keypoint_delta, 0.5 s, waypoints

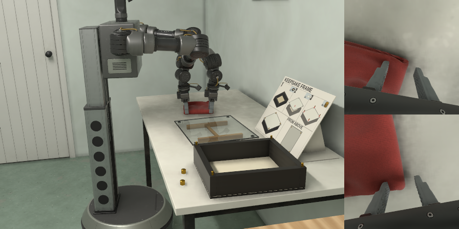R 63 608 2056, 9 99 11, -2 11 -99, 50. L 201 607 2052, -9 99 12, -2 12 -99, 50. Base. Camera 639, -1 29 96, 100 4 0

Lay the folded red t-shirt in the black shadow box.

R500506500500500500500500500 L500506501500500499500500499 B500500500
